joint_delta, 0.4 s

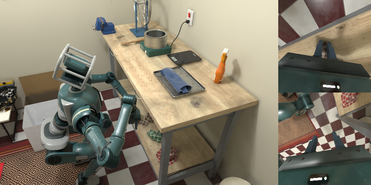R joints 133 82 -94 128 -59 115 -26, 270 -328 760, 0 1 -100, 98 -18 0, 50. L joints 67 30 -117 75 -108 39 20, 470 177 260, 13 -11 -99, 61 79 -1, 16. Torso joints 10. Base. Camera 44 -1119 1647, 26 75 -61, 94 -34 -1

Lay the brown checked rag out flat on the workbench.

L500500500500500500500493 B500500500
